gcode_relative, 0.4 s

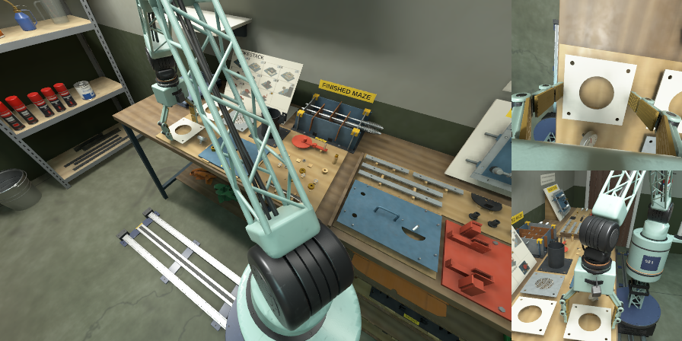R 804 -372 27, 0 0 -100, 0 -100 0, 155. Base. Camera 24 144 678, 37 -56 -74, -83 -55 0

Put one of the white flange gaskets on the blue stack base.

G91 G1 X0.0 Y0.0 Z0.0 A-0.1 B0.0 C0.0 S148.8
